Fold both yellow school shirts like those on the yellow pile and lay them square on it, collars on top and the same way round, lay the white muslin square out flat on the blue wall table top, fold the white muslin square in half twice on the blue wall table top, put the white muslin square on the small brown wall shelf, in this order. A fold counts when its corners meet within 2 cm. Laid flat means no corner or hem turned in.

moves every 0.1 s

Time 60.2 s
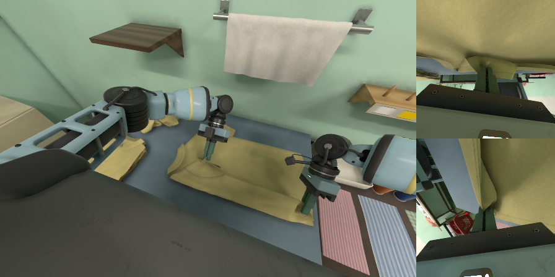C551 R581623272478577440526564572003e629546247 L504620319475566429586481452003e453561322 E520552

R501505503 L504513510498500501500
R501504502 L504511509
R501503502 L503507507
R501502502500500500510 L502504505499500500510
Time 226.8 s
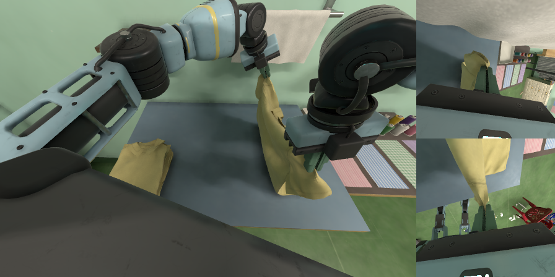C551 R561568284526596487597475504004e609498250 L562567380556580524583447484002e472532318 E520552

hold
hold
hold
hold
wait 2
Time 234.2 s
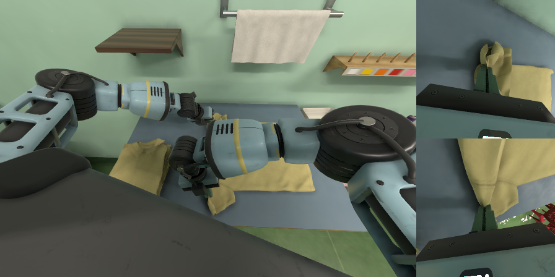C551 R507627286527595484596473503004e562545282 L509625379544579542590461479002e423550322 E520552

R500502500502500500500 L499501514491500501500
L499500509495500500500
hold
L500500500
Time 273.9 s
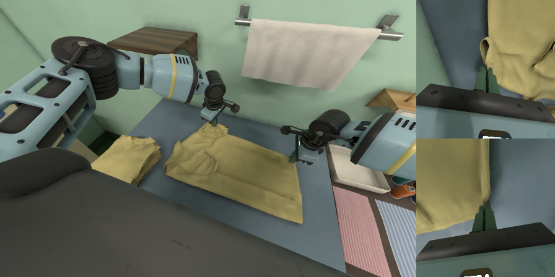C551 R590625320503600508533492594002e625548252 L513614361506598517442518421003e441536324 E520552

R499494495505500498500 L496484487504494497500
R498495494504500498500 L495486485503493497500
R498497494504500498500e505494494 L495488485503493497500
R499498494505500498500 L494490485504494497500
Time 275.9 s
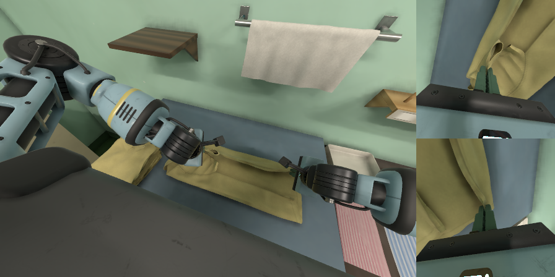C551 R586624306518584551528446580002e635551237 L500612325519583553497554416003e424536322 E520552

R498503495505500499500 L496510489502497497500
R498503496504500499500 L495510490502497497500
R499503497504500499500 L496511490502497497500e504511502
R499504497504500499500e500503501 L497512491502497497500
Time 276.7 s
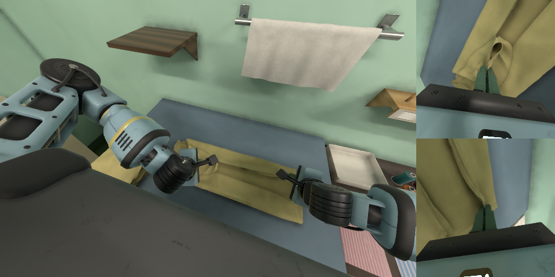C551 R585626303521577560526436572002e635554235 L497621317521578559509559420003e427547323 E520552

hold
L500500500
hold
hold
hold
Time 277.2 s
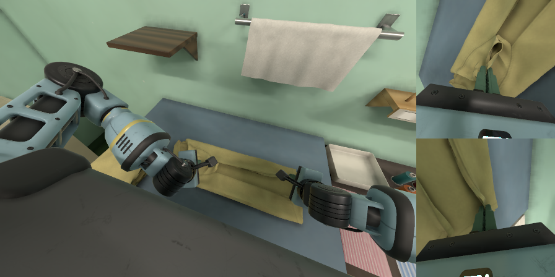C551 R585627303522577561526436572002e635555235 L497622316521578559510559420003e426548323 E520552

R498502496 L498503494498500501500
R497504491 L495505488495500502500
R497504490 L494505487494500502500
R497503491 L495505489495500502500
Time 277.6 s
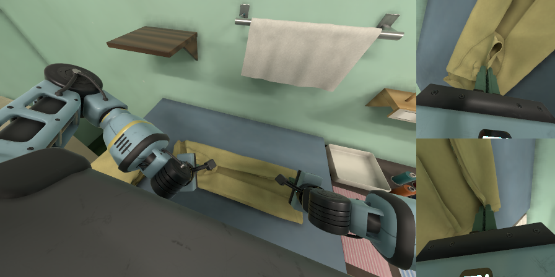C551 R584628299522577561526436572002e635556234 L495624312519582554509554416003e426549323 E520552

R498502493 L497504491495500502500
R499501496500500500510 L498503493494500502510
R499500497498500501507 L498501496495500501506
R499499498496500501510 L499500498497500501504
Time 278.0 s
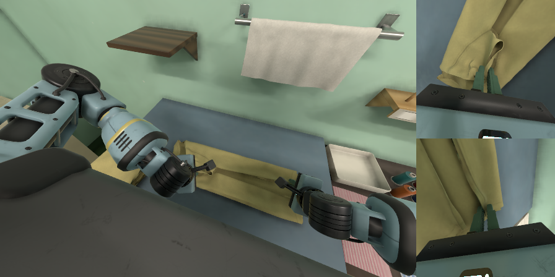C551 R583628297521578559527437573009e636556234 L494625309517586548507547412011e425549322 E520552

R499498499495499501500 L499500499497500501500
R499498498495499502500 L500500498497500501500
R499499496495500502500 L499500496496500502500e500494501
R498500494495500502500 L498500494494500502500e500493500
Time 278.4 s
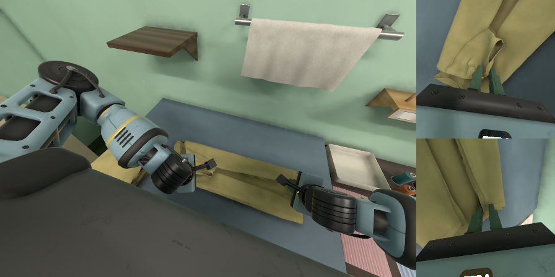C551 R583628296519583553528444578016e636554234 L493625308515589543506543410016e425547323 E520552

R497500492494500502500 L497501492494500502500
R496500490494500502500 L496501490494500502500
R496500488495500502500 L496501489494500503500
R496501487495500502500 L496501489494500503500
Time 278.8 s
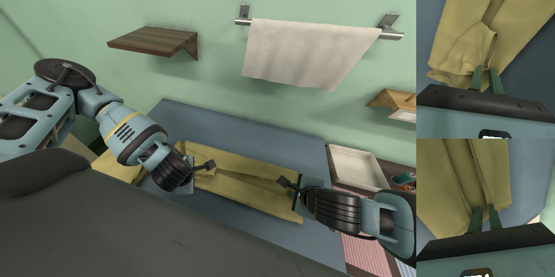C551 R581628291516587546529451582016e636553233 L492625304512593535505534406016e424546323 E520552

R496500489495500502500 L497501491493500502500
R497499491494500502503 L498500493493500502500
R497496492492500502503e500489503 L497497496493500502500
R498492493491500503500 L498493497492500503503
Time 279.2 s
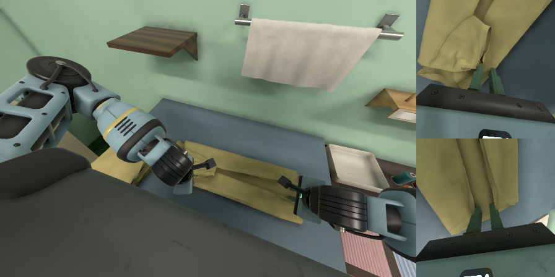C551 R580627288513592537531461587019e637551233 L490625301509597524504524403016e423545322 E520552

R499486493490500503500 L497487498492500503500
R500483493489500504500 L497483498492500503500
R500481494489500504500 L496482498492500503500
R500480494490501503505 L495482499492500503504e491483497
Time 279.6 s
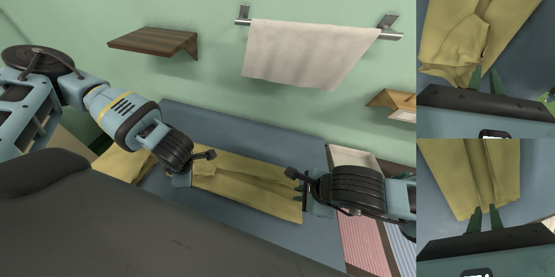C551 R580619285508597522533477592020e637545233 L489618300504599512503512401023e420539321 E520552

R501481494492504503500 L495483502494503502500
R502483494494507503503 L495484505497506501503
R504484494495508503500 L495485508498508501500
R506485494495509502503 L494485512498508501503
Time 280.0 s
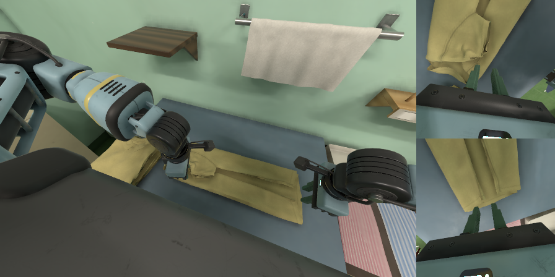C551 R581611282505599512543487589030e638540231 L487610302503600507493507400029e415533319 E520552

R507484495496509502500 L494485515497508501500
R507484494496508503503 L493484518497508502504
R509485493495508503500 L492484520498508502500
R510485493495509502503e503490490 L492484522498508501503
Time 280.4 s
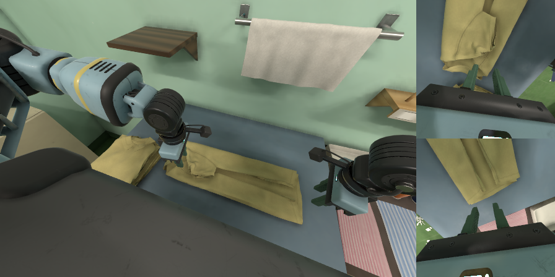C551 R584604279502600505554494584036e640538226 L483603310501600502481503402036e409530316 E520552

R510485494495509502500 L492485524498507501500
R510485494495508502500 L492485524498507501500
R507491496497505502500 L495491515e495495497
L498497505e499496499
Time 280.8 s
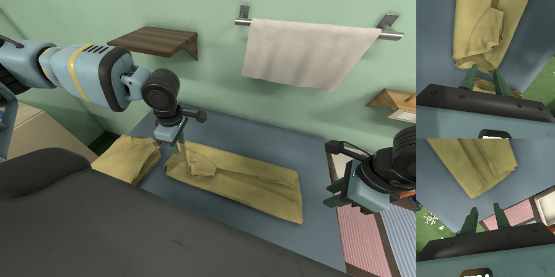C551 R588600277499600500562500578036e641535222 L481599318500600500473500404036e405528314 E520552

hold
hold
hold
B500496500
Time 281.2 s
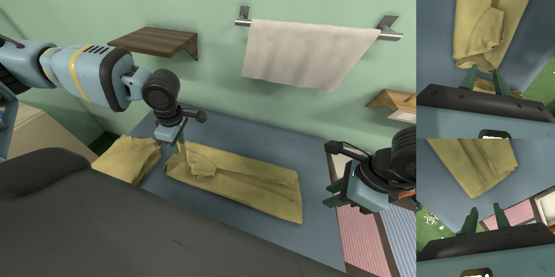C551 R588600277500600500562500578036e641535222 L481599318500600500474500404036e405528314 E520552

B500490500
B500483500
B501477500
B501472500
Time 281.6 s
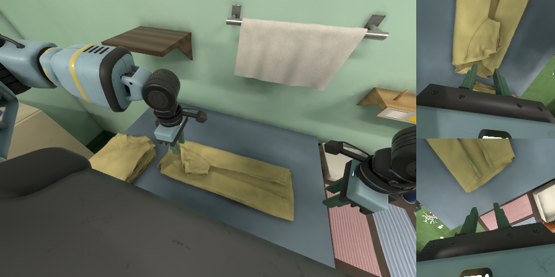C551 R588600277500600500562500578036e640535223 L481599318500600500474500404036e404528315 E520552

B501469499
B500467499
B500467500
L500500500500501500500 B501468500
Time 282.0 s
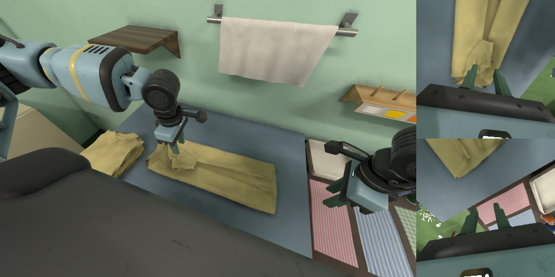C551 R588600277499600500562500578036e639535223 L480599318500600500473500404036e403528315 E520552

B501471500
L499500501500500500500 B501476500
L499500500 B500481500
B500487500
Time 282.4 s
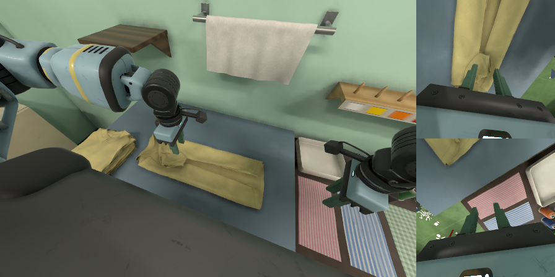C551 R588600277499600500562500578036e640535223 L480599318500600500473500404036e404528314 E520552

B500494500
hold
hold
hold
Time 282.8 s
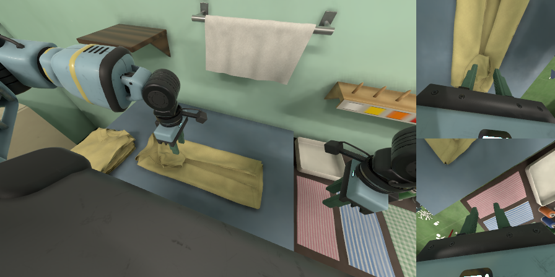C551 R588600277500600500562500578036e641535222 L481599318500600500473500404036e405528314 E520552

hold
hold
hold
hold
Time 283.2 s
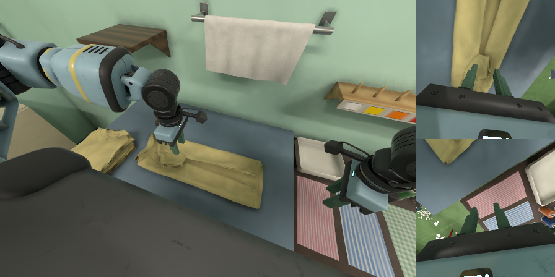C551 R588600277500600500562500578036e641535222 L480599318500600500473500404036e405528314 E520552

R491504500501506500500 L513501506500507500500
R482507500501511500500 L527501511499514500500
R480509501501513500500 L533502513499517500500
R480509501502513500500 L532503513499517499500
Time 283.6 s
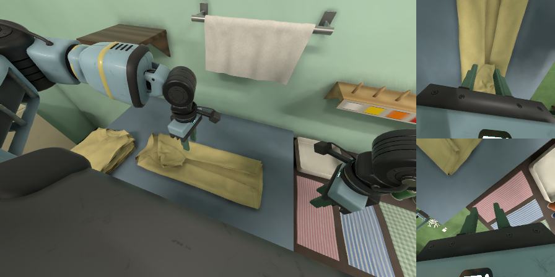C551 R581603277500600502574499567036e639536227 L491599323500600499454499411036e414528318 E520552

R480509500502513500500 L530503511499517499500
R481508500502513500500 L530504510499517500500e530500508
R482508501502513500500 L530505510500516500500
R482509501501513500500 L530506508500516499500
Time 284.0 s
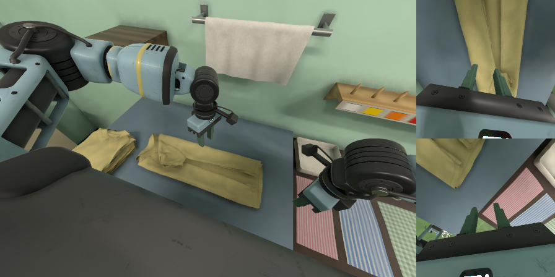C551 R572608278501600504586497551036e636538235 L505602328499600497433497425036e428530323 E520552

R483510501501513500500 L529507506499517499500
R483509501502513500503 L528506505499517499500
R484509501502513501500 L528506503500517499500
R485509501502513500500 L527507501500516499500
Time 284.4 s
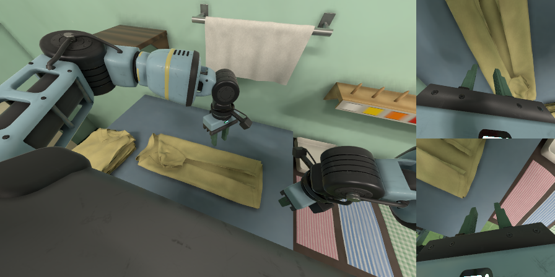C551 R565612279502600506594496533039e633541242 L517605330499600496416497445036e441534324 E520552

R485508501502513500500e490503517 L526507499500516500500e528505500
R485509501501512500500 L526507497499517500500e528504499
R486508502501512501500 L525507495499516500500
R486508502501512502500 L525508494499516500500
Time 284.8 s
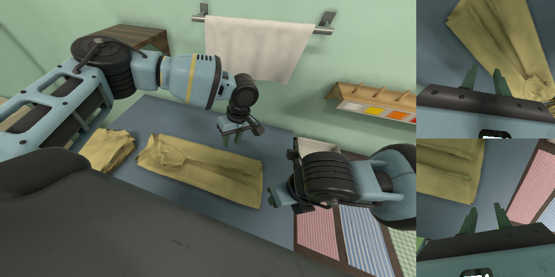C551 R559615279502600508599496514039e628542248 L528607328497600495405496468036e453536324 E520552

R487510501502511503500 L524511493498516500500
R487509501502511503500 L524511493498515500500
R487509502501512503500 L524512493499515500500
R487509502501512502500 L524514493499516500500
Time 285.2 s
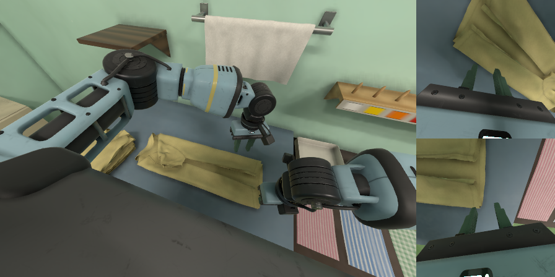C551 R553619280500600509600500496039e625547252 L539612325495600493401494491036e465541322 E520552

R488509502502511502500 L524515493498516501500e529510490
R489509502502511503500 L524515492498516501500e530509488
R490509501501511503500 L524516492499516500500
R490509502501511502500 L524517492499515500500
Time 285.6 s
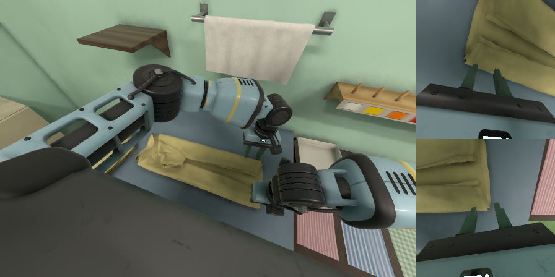C551 R548623280498599512598504480039e622552255 L550620321492599491402493516036e478546317 E520552

R490510502501512502500 L524517492499515500500
R491509502502511502500 L522516492499515500500
R495505501501506502500 L514510495499509500500
hold
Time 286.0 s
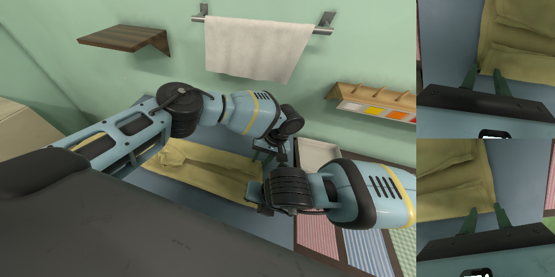C551 R545626281497599513594507468039e620556257 L557625319489599491406493532036e489552310 E520552

R499500500
R499501500500500500500
L500500500
R501502500 L500503500
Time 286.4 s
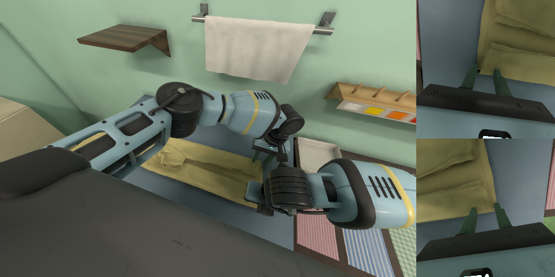C551 R545626281497599514594507467039e620556256 L557625319490599491406493532036e489552310 E520552

R501505499 L500505499500500500503
R501507499e500500500 L500506499
R502507500 L501507499
R502507500 L501508499
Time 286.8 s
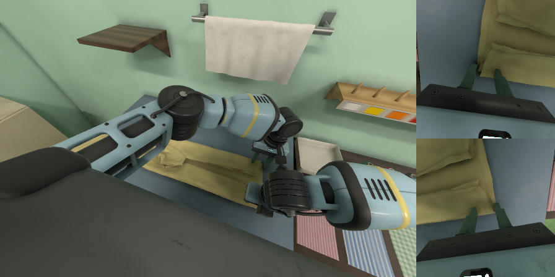C551 R546629281497599513594507468039e620557256 L557628318490599491406493532039e490554310 E520552

R502508499500500500503 L500508499
R501507500 L500506500
R501506500 L500505500
hold
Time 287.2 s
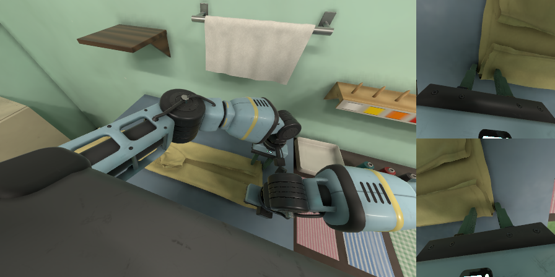C551 R546632281497599514594507468041e620559256 L557630318490599491406493532039e490556309 E520552

L500502500
hold
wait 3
R499501500500500500490 L498502500500500500490
R497502501500500500490 L496502501500500500490
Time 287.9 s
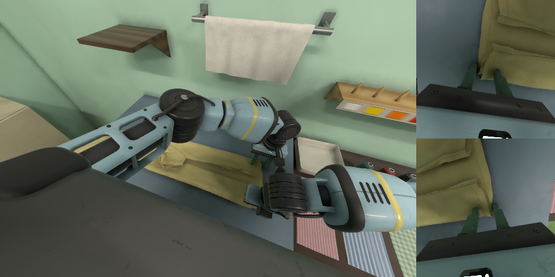C551 R546632281498599514594507468032e620559256 L557630318490599491406493532031e490556309 E520552

R495501502500500500490 L495502502500500501490
R494501503500500500490 L495502502500500500490
R496501502500500500492 L495502502500500500490
R495501502500500500490 L496502501500500500490
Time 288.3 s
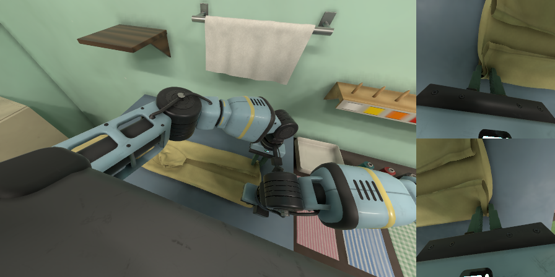C551 R544632282497599514594507468013e619559257 L555630319490599492406493532012e488556311 E520552

R495502502500500500493 L495502502
R496502501500500500494 L495502502499500500495
R497501501 L496502502499500500495
hold
